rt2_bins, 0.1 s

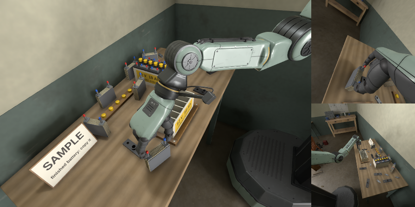R 515 594 100, 0 0 -100, 36 93 0, 46, tips 20 11 149, 20 97 150, 8 54 76, -14 51 69. Base. Camera 341 803 539, 42 -58 -70, -85 -51 -9

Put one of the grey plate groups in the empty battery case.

0 128 128 129 128 128 128 188 128 128 128 128 128 128 128 128 128 128 128 128 128 128 128
